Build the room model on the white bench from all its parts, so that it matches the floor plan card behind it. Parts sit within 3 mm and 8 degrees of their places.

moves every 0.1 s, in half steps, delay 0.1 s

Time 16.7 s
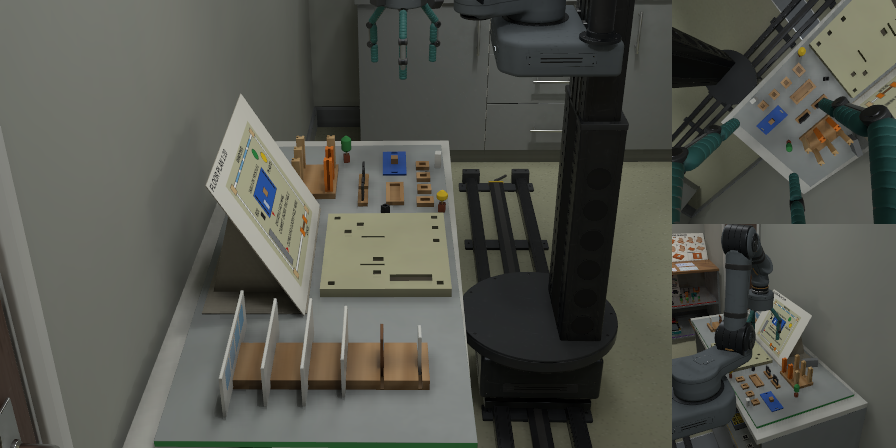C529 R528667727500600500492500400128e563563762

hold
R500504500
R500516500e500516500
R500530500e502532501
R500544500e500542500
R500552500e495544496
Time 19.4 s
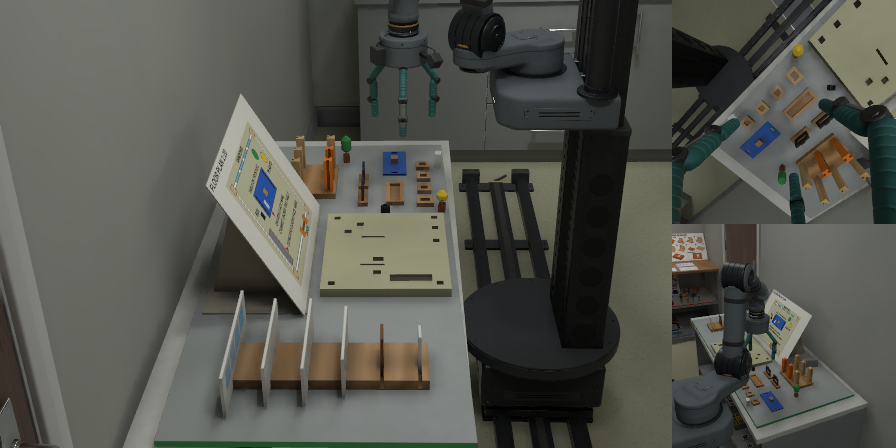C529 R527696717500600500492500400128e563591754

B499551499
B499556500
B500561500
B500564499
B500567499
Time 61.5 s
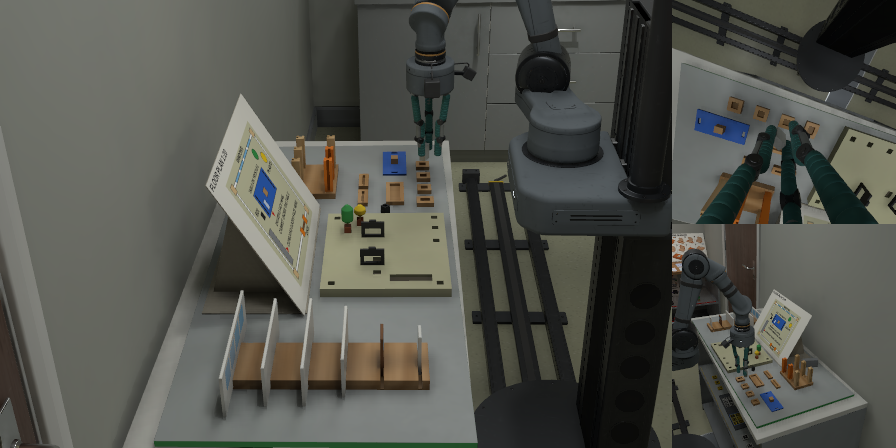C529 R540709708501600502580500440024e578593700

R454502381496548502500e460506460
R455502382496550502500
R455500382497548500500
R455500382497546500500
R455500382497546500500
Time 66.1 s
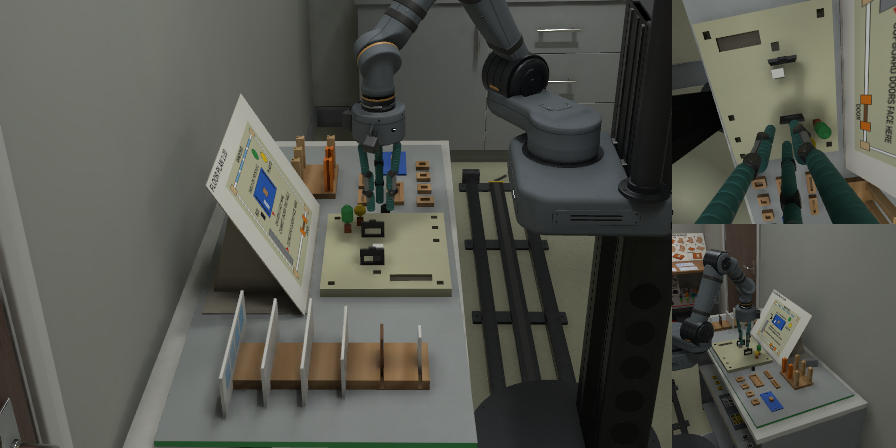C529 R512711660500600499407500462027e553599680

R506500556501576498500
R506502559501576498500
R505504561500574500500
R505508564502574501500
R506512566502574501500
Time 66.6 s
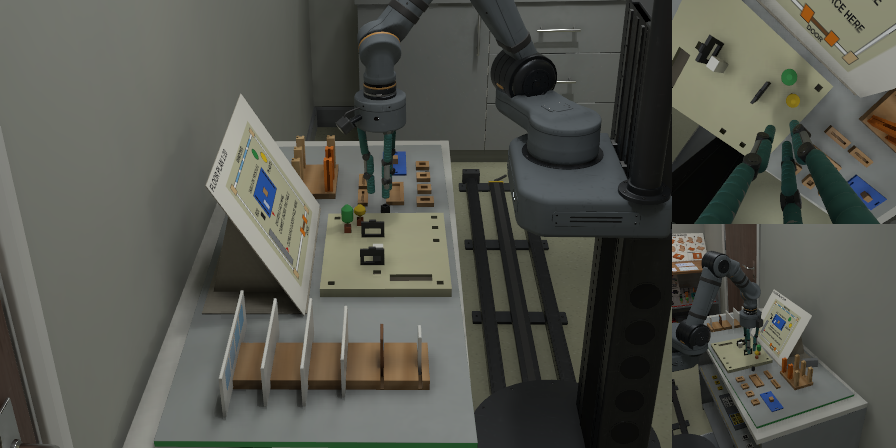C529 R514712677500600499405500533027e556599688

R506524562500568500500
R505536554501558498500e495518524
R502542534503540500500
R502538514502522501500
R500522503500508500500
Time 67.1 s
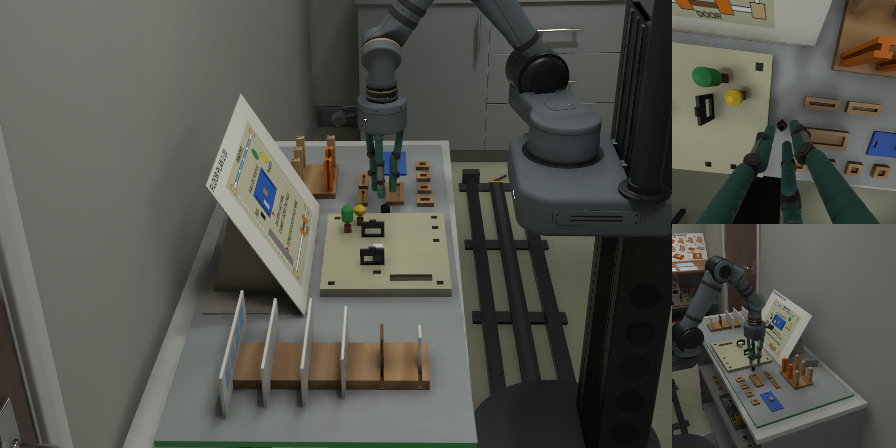C529 R515721688500600499430501571027e554603693

R498506499500502500500
R500500500
hold
R500502500
R498512499502502501500
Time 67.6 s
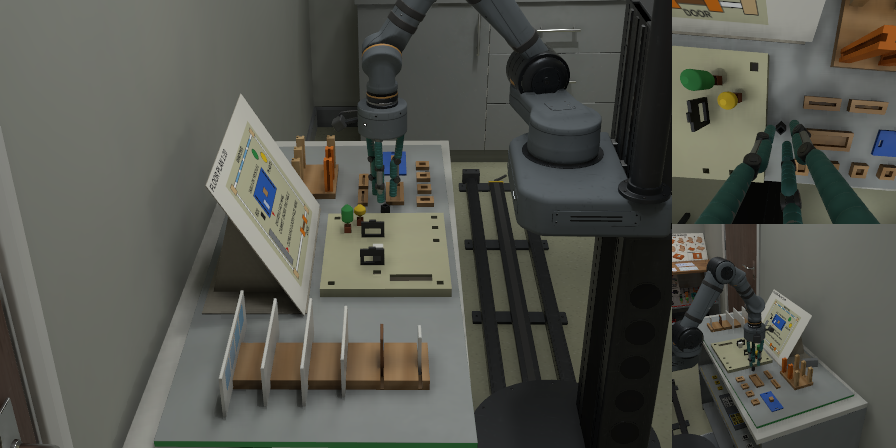C529 R515722688500600499431501572027e553603693

R497524500
R497528500502502501500
R499526502
R500516500
hold
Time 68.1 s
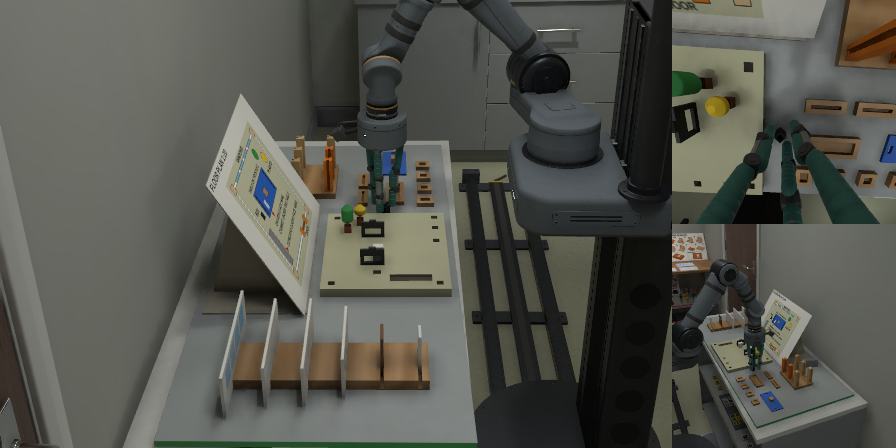C529 R515728688499600500432499573027e550606692

hold
R500498500500500500487
hold
hold
hold
hold
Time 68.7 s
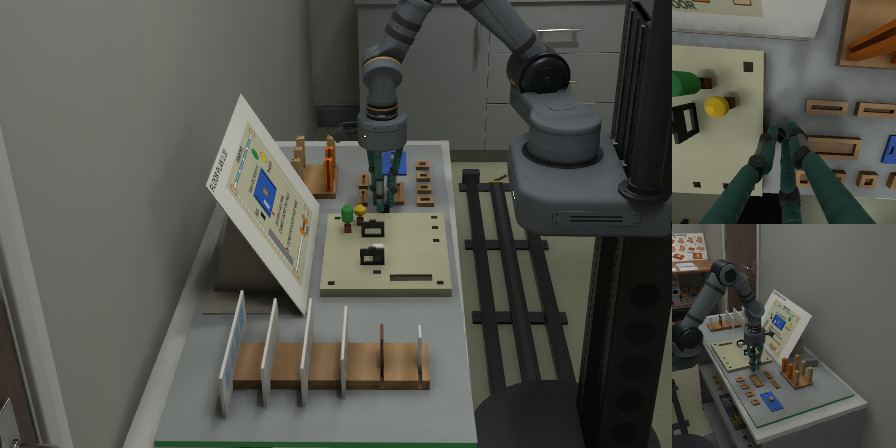C529 R515728688499600500432499573017e550606692

hold
hold
R500500500500500500507
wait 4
R501482498500494500500
R501462496500488500500
R501448486500476500500
R497444473500462500500
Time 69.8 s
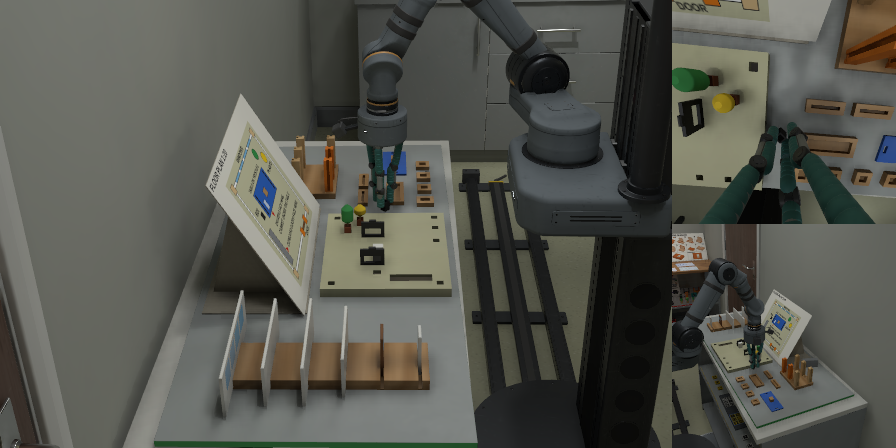C529 R515722687499600500427499569017e554602692

R495450456500450500500
R496458442501442498500
R495470429501434498500
R493478425500428500500
R495486426498428499500
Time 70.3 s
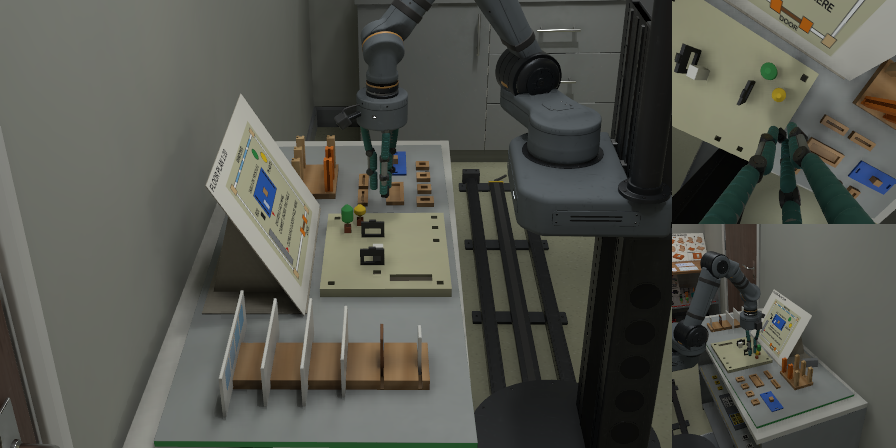C529 R514711673499600500402498522017e556598686

R495490429498428499500
R495496429500426500500
R495498429500426500500
R495500429500428500500
R494500431498428499500
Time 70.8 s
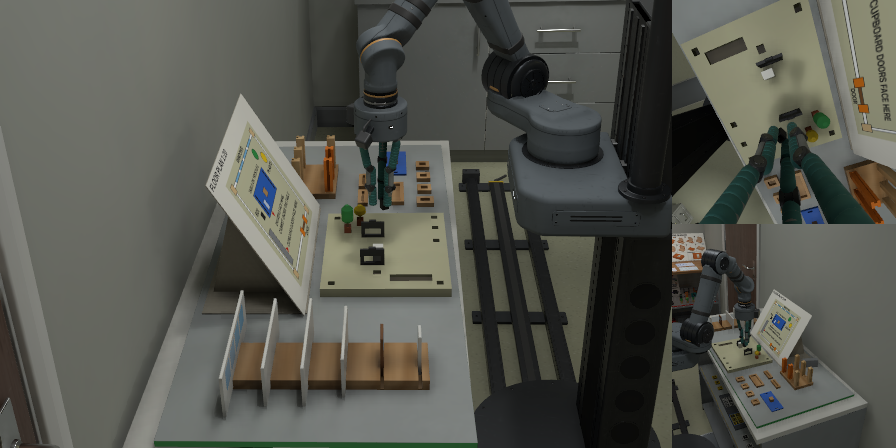C529 R512709653499600500411499454017e552599676

R493500428498426499500
R494500424500426500500
R495500419500428500500
R496504415500428500500
R493512418497436500500
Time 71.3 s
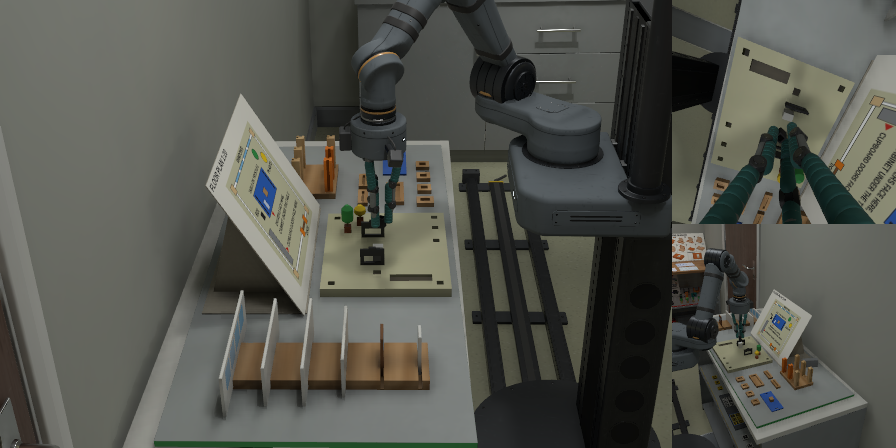C529 R510709633500600500461500408017e546601662

R493520428497448500500
R496534455500468500500
R500546480500484500500
R499548494
R500540500
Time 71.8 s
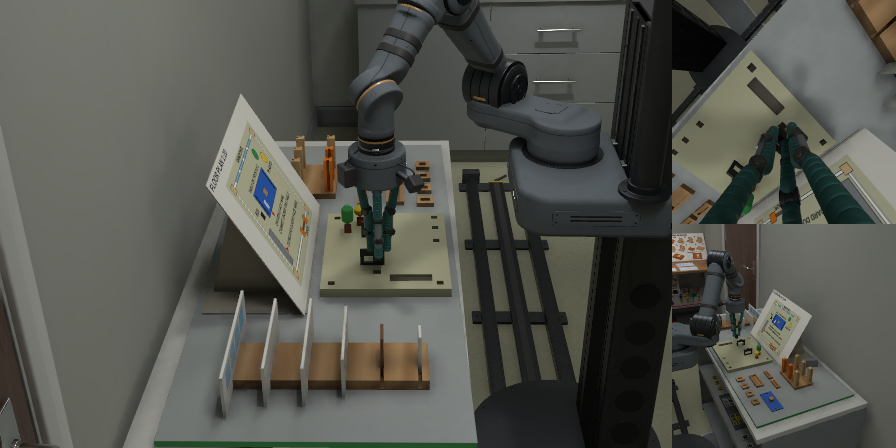C529 R509718619501600500495500400017e540607652

R500522500
R500508500499500502500
hold
hold
R499500502
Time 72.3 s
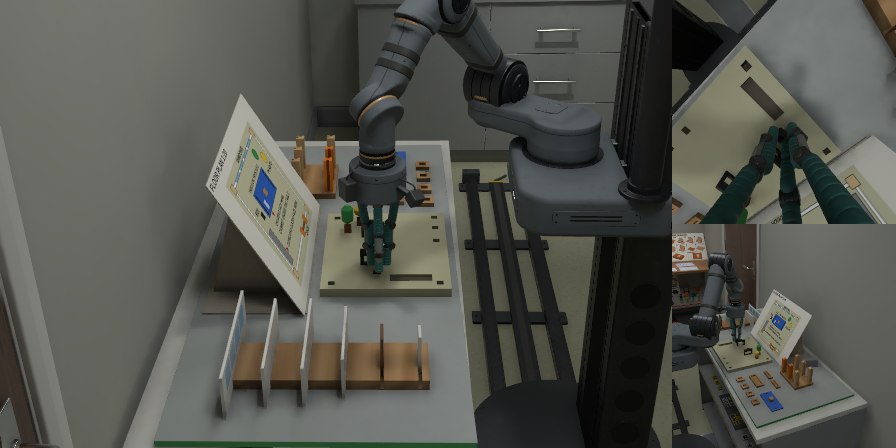C529 R509722619500600499495499400017e539608651

R498502503
R494504505
R494508505
R496510502
R500512500
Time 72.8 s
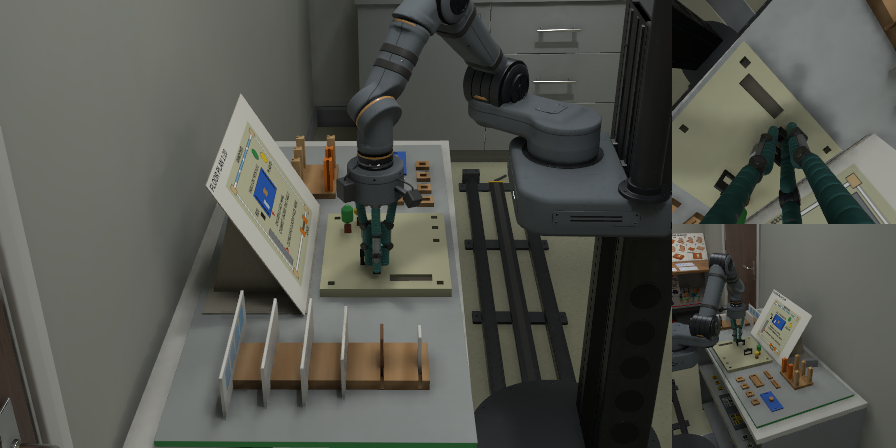C529 R508723620500600499495499400017e538609651

R500512500
hold
R500502500
hold
Re505512504
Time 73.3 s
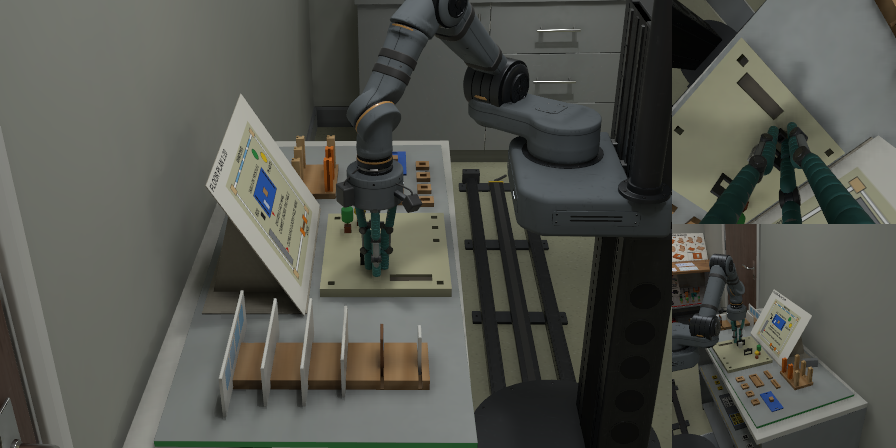C529 R508725620500600499495499400017e537610651

hold
hold
R500502500500500500510
R500502500500500500508
hold
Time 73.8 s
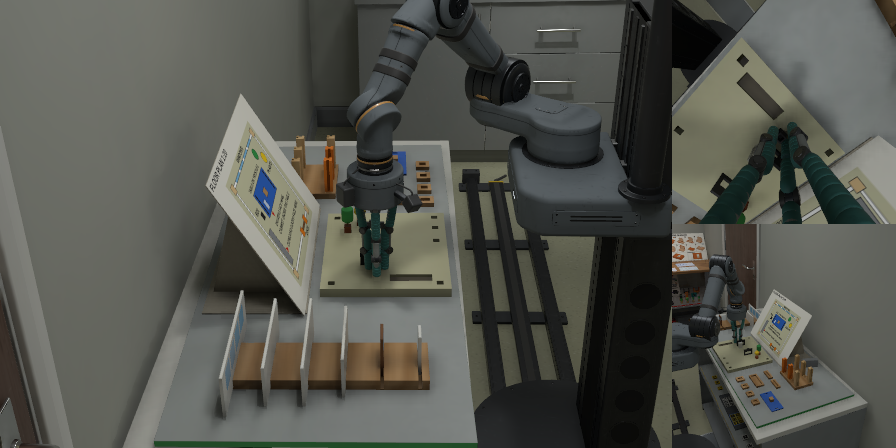C529 R508725620500600499495499400022e538611651

hold
hold
hold
R500478500
R500456500500500500513
R501446506500502500500
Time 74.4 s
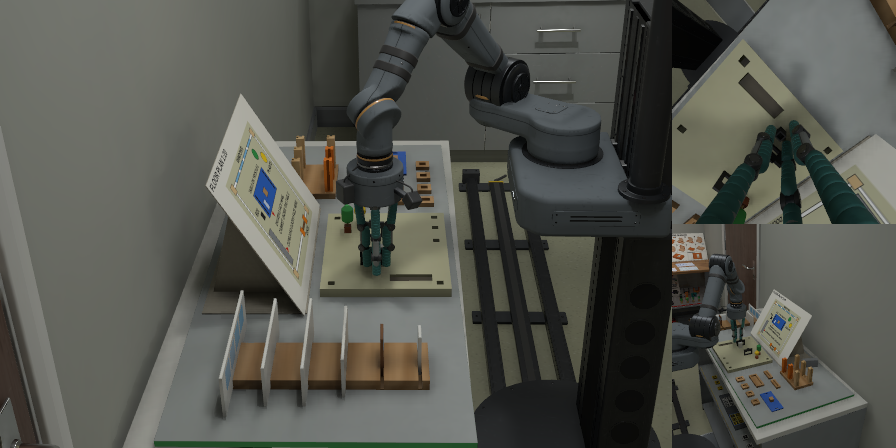C529 R508720620500600499495499400026e539608653

R501448516501504498500
R505460544501510498500
R507474575500518500500
R512488606500528500500
R514496622501536498500
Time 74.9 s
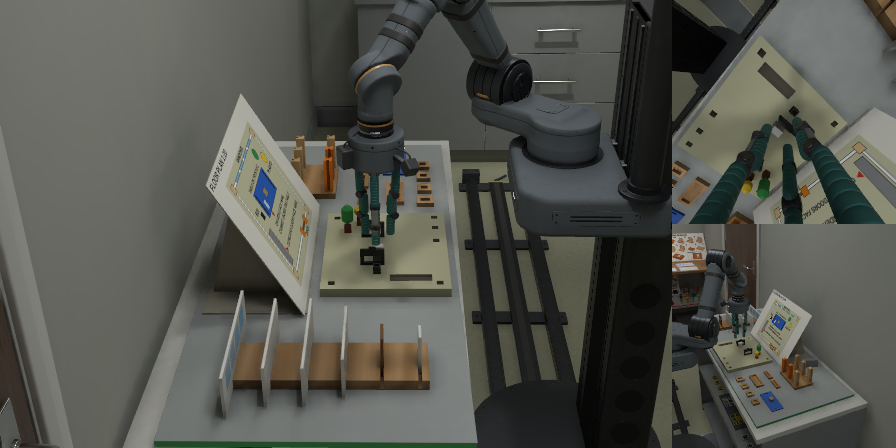C529 R510711636500600499481499402038e546601666

R513500627501540498500
R512500628501544498500
R512500628503548500500e535494571
R513500627503550500500
R515500628501552498500
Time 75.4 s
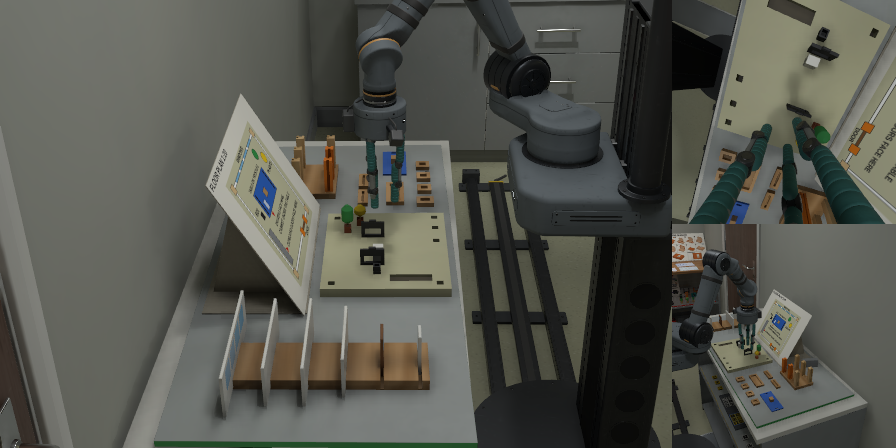C529 R514711670500600499442499419038e555598685

R512500628501552498500
R512500628503552500500
R513500627502552501500
R512500628502552501500
R512500628503550500500
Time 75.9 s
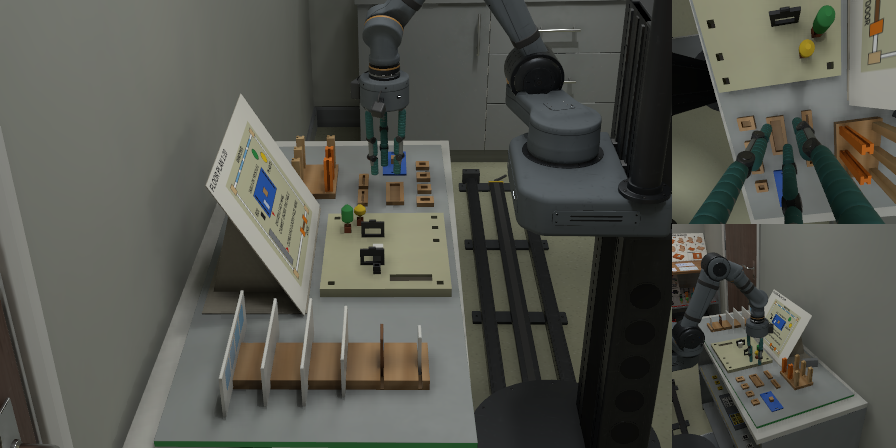C529 R518711702500600498412499452038e560598698

R512500628503548500500
R512502628503544500500
R511508623503538500500e504522558
R510514612503532500500
R509526592503526500500
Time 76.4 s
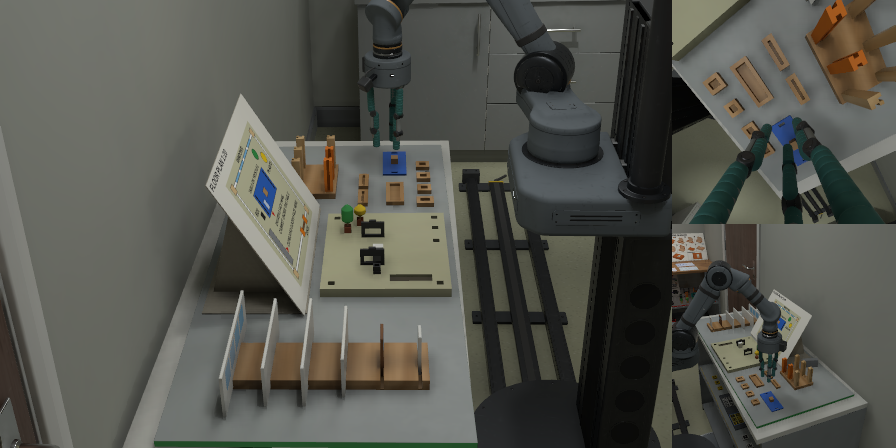C529 R521712736500600499400500491038e562601714

R506538566502518501500
R500544537503512502500
R498540516504506501500
R499524504503502500500
hold
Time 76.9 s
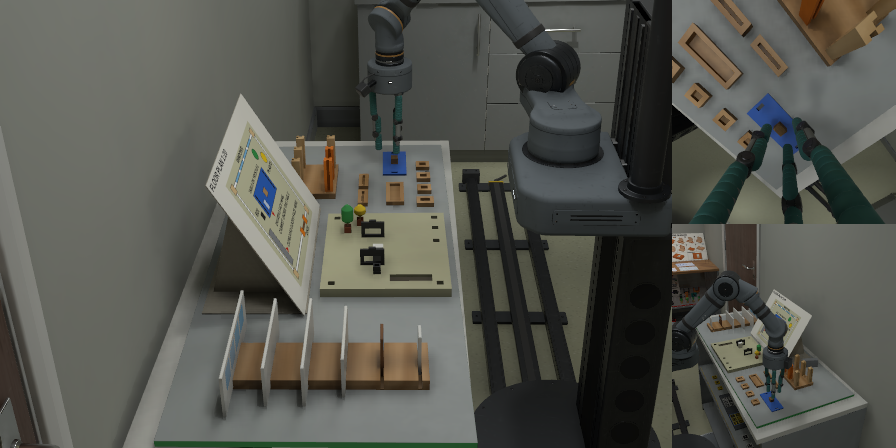C529 R523722748500600499400500505038e558609725

hold
hold
R498514499
R498526499500500503500
R500530497
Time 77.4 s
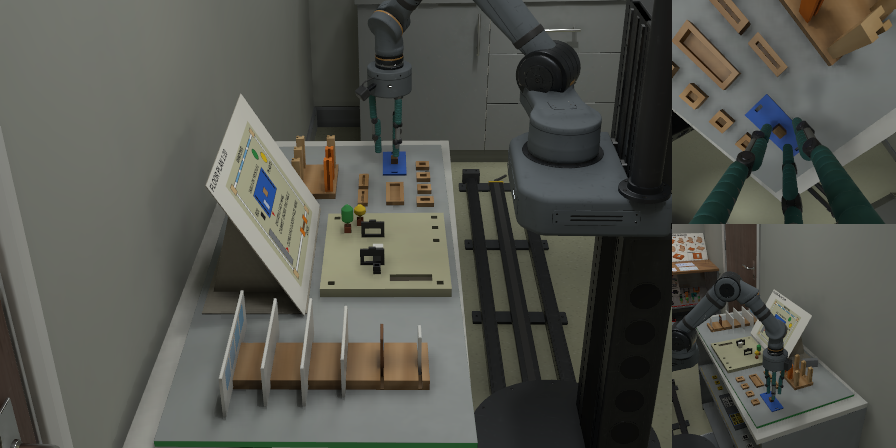C529 R523724748500600500400500505038e558609725

R501526498
R500516500
hold
R500500500
R500500500500500500483
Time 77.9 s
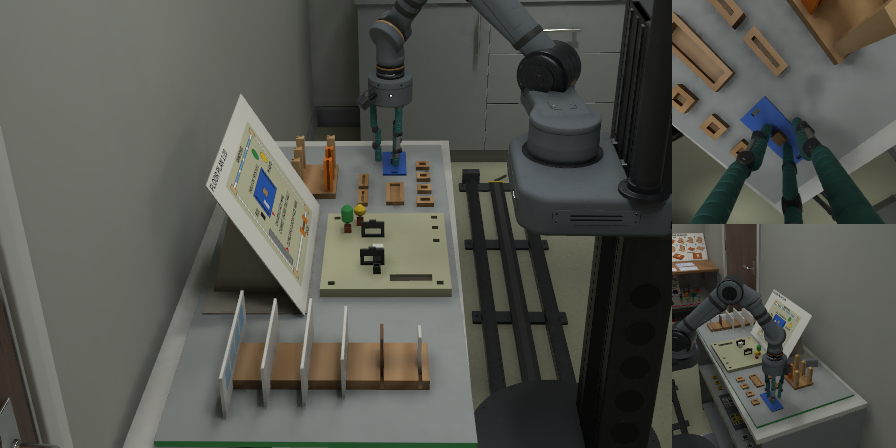C529 R523729748499600500400499505038e556611726

hold
hold
hold
hold
hold
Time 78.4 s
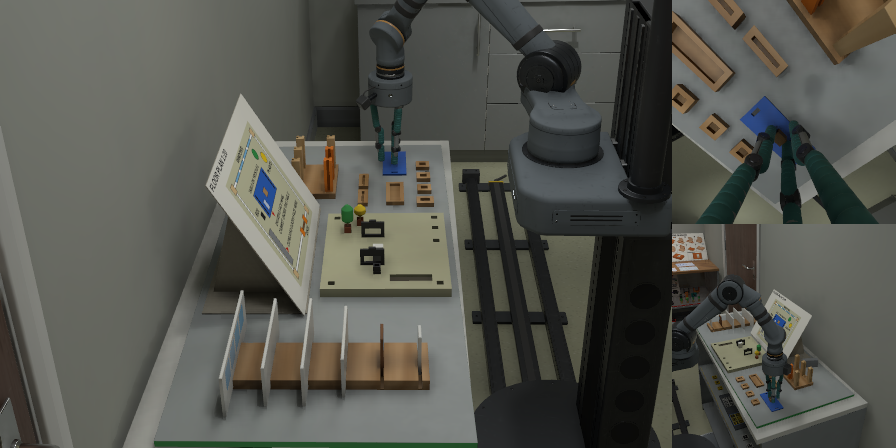C529 R523729748499600500400499505024e556612726

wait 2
R501480498
R501458496
R497444488
R495440476
R494444461
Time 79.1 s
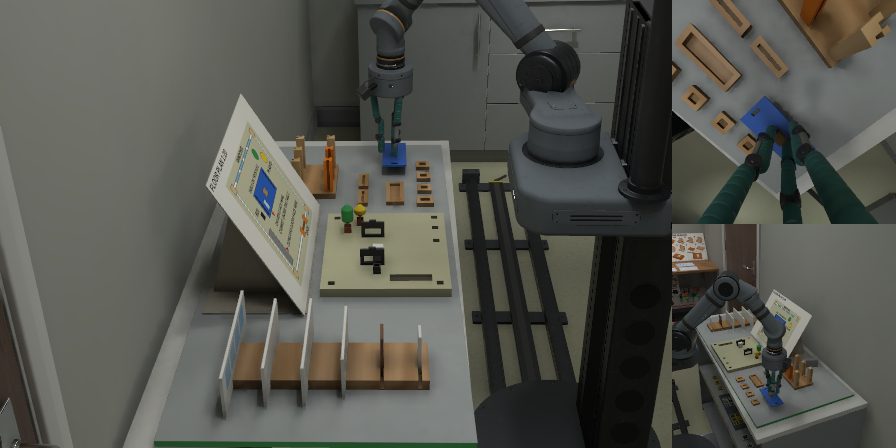C529 R522719746499600500400499505024e561605722

R492452447
R488460432500500497500
R486466418
R484474404
R482482393
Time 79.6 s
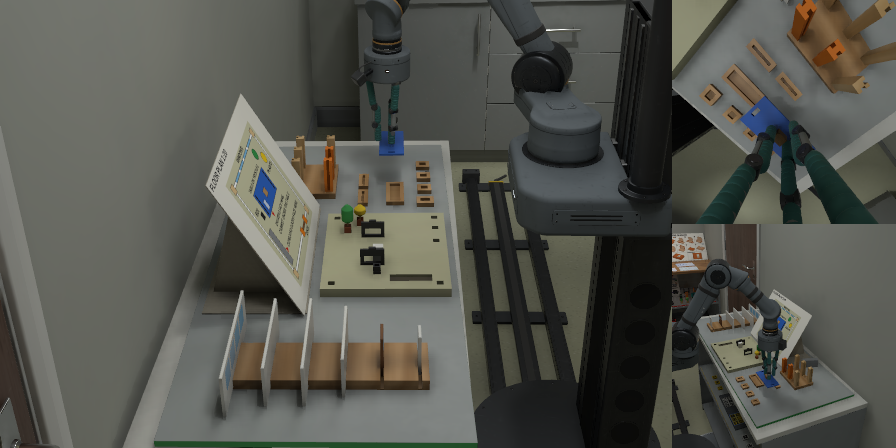C529 R519708729499600501400499505024e563598709

R481490384e496494452
R480496379
R482500377
R480500376
R479500377497500498500
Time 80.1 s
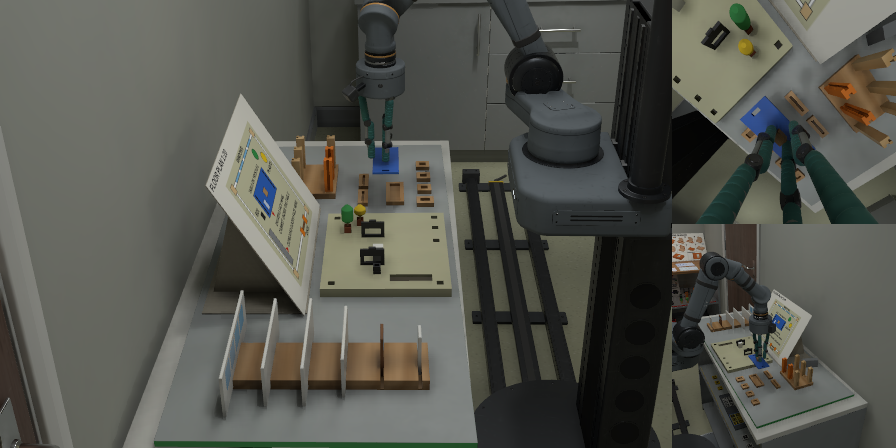C529 R515706700500600501400499505024e561597698

R482500377
R482500377
R480500379
R482502380
R481504384
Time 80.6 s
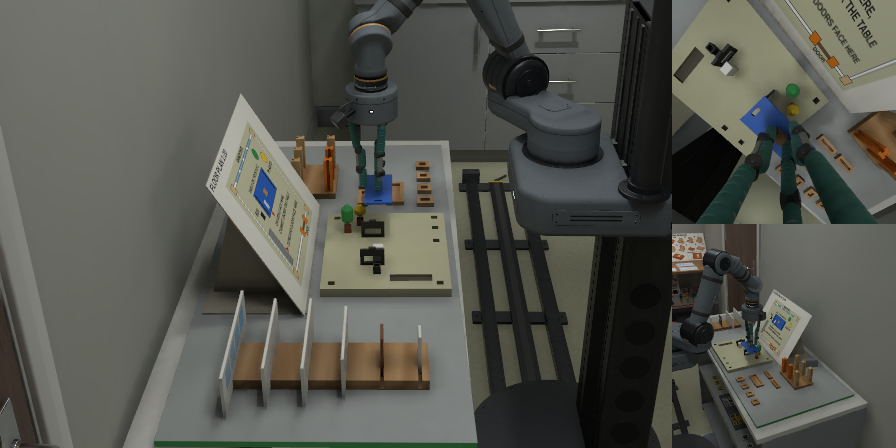C529 R509706667501600500400501505024e553597683

R484512401
R487522423e470524456
R493530455
R499530484
R500520497
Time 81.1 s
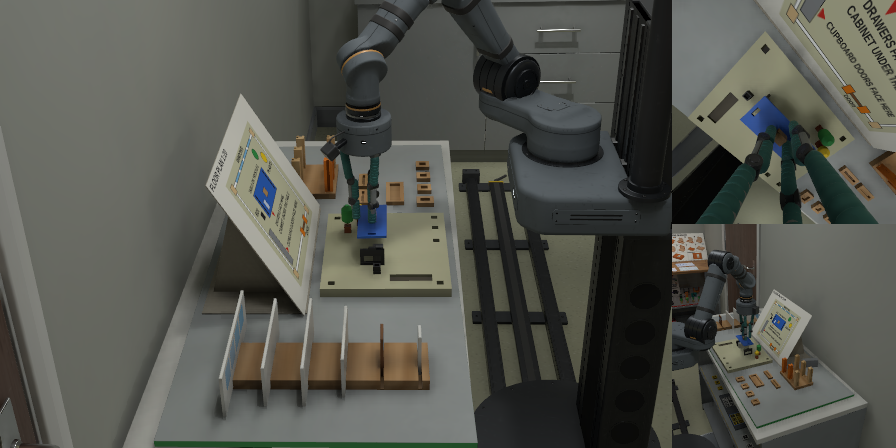C529 R505711643501600500400501505024e543603668

hold
hold
hold
hold
hold
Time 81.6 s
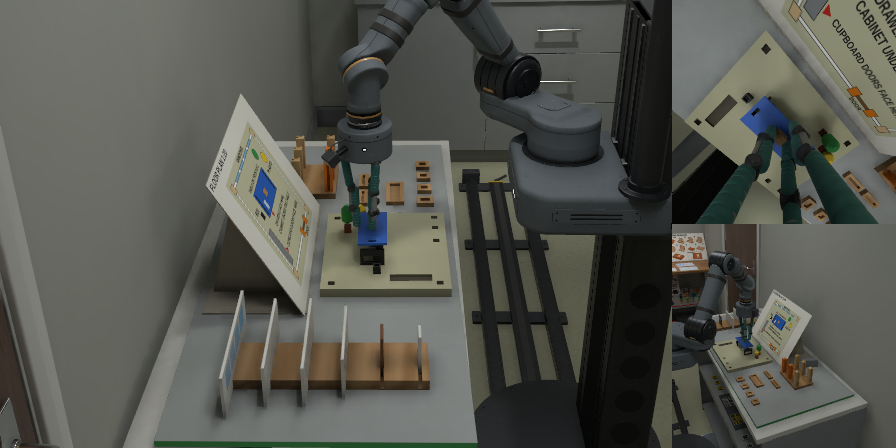C529 R505713643501600500400501505024e543603668

R500502500
R499506502
R499510502
R498512499
R500512500
R500510500
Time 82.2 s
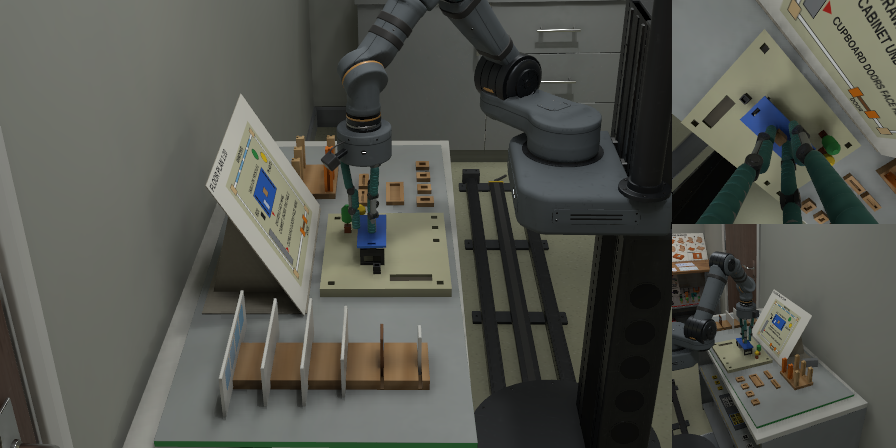C529 R505715643501600500400501505024e542604668

R500506500
hold
hold
R500502500500500500508
hold
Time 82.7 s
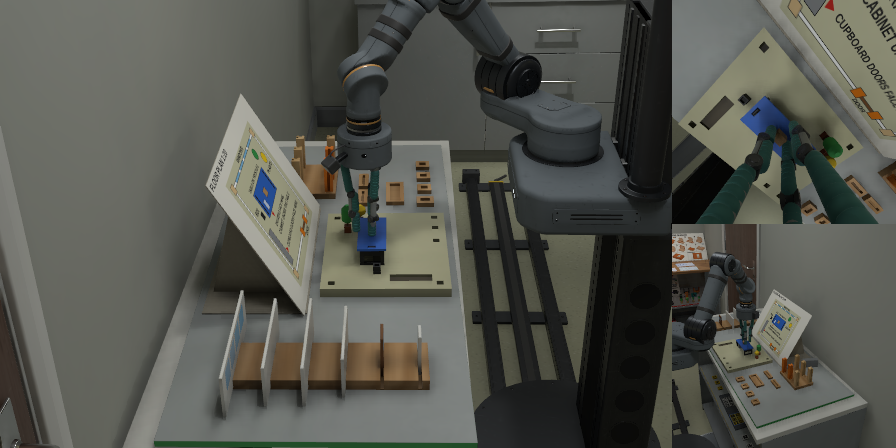C529 R505716643500600500400500505024e542604668

hold
hold
hold
hold
R500480500
R499458502500498500504
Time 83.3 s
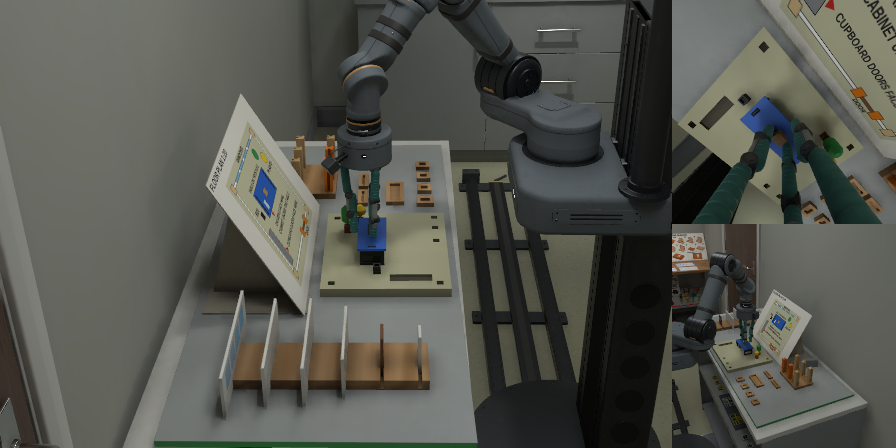C529 R505715643500600500400501505032e543604668

R495444514500490500500
R489444529500482500500
R480452547500474500500
R471464566500466500500
R463476587500456500500
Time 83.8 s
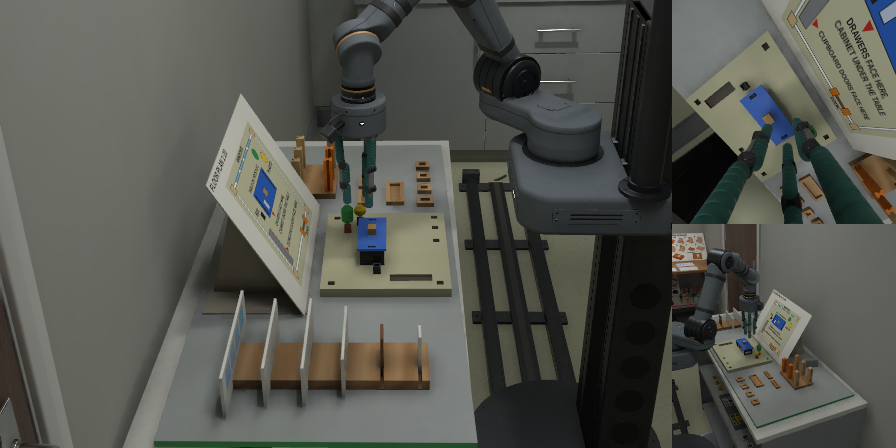C529 R501701652500600499401500486036e547599676

R456488604502446501500
R452496612502436501500
R450498615502430501500
R450500615502428501500
R450502615502428501500
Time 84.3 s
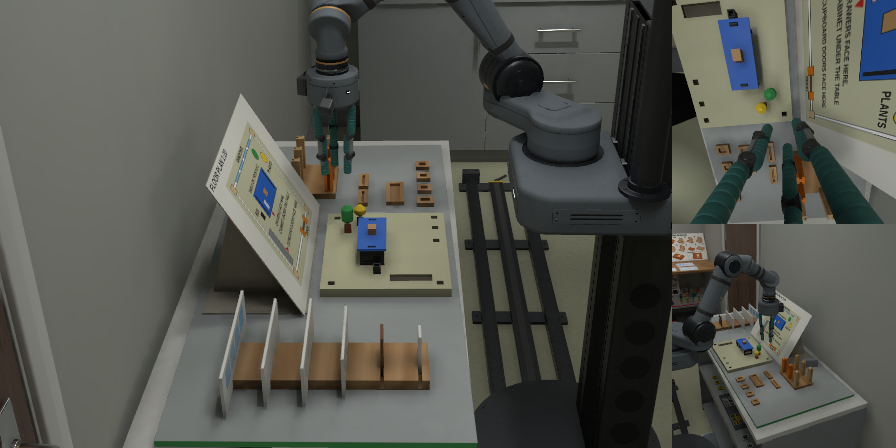C529 R488699682500600499426499433036e541601689

R450502615502428501500
R450500615502432501500
R450500615502436501500
R452502612502444501500e459544552
R459508596502456501500
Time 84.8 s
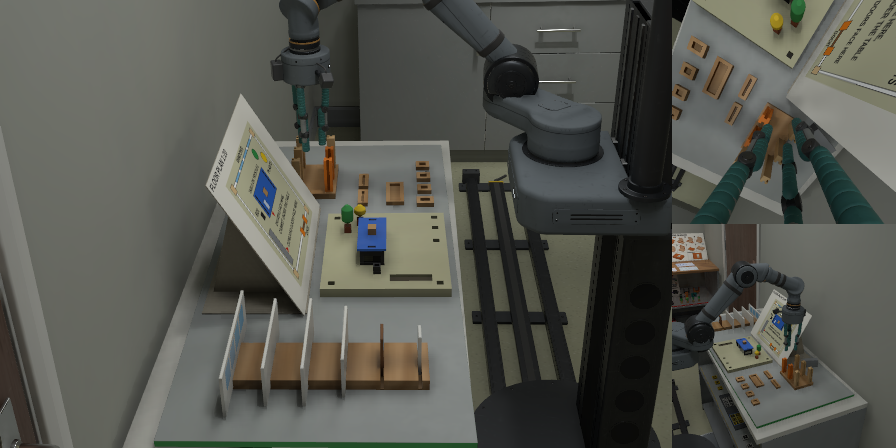C529 R475699713501600499478499402036e530610703

R467514578502468501500
R478522546503480502500
R489526519503490502500
R496516505
hold
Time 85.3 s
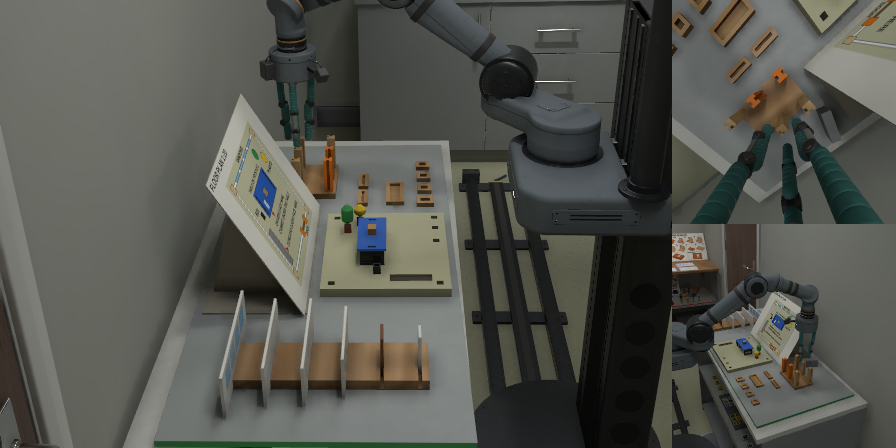C529 R470705725500600499495499400036e524617708

hold
hold
R500510500
R499524502
R499536502
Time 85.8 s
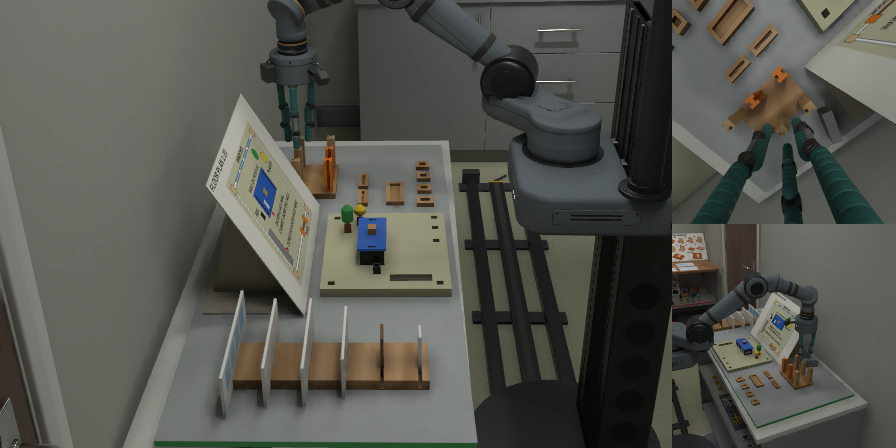C529 R470707725500600500495500400036e524618709

R497540500
R498534499
R500524500
R500514500
hold
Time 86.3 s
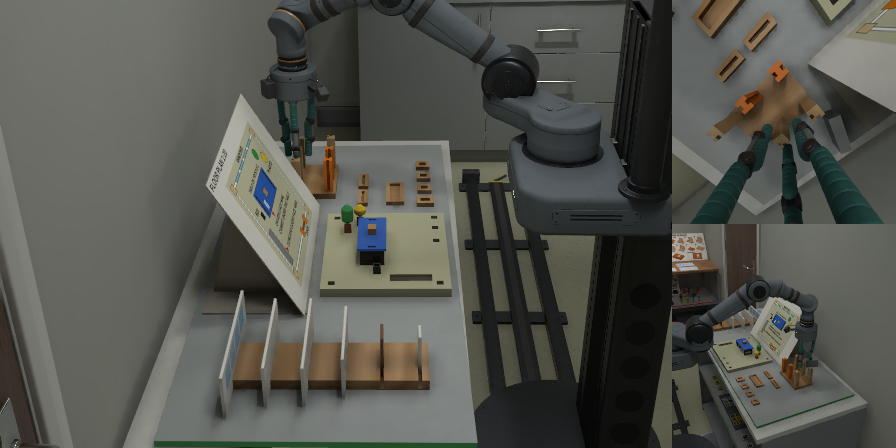C529 R470715725500600500495500400036e522621709

R500500500
R500498500500500500482
hold
R500500500
hold
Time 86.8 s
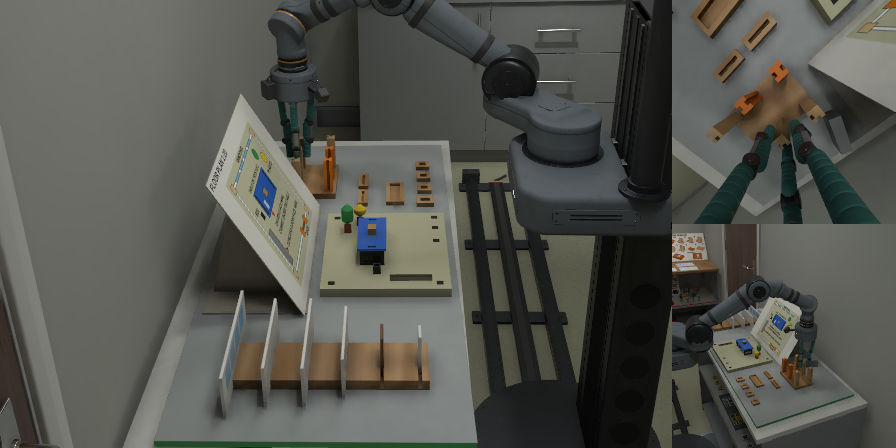C529 R470715725500600500495500400024e522621709

hold
hold
hold
R500500500500500500507
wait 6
R500478500
R500454500
R502428501
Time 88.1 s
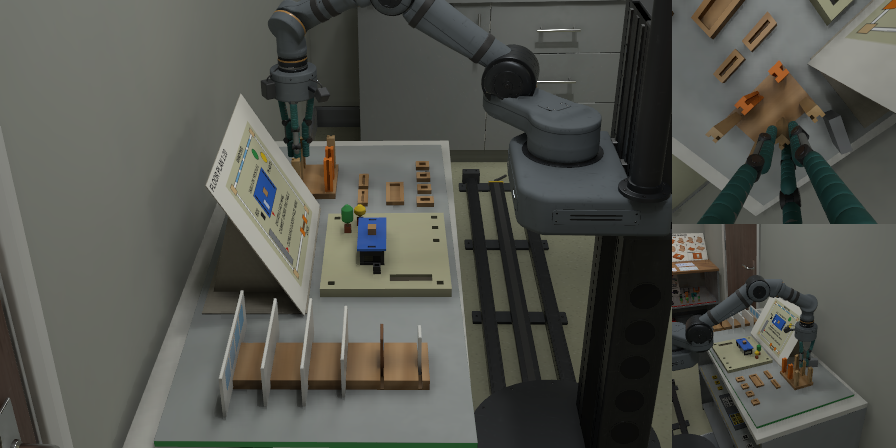C529 R470712725500600500495500400021e524619709

R501412498
R501416488501506498500
R503432475501512498500
R506448455501518498500
R510460433500522500500
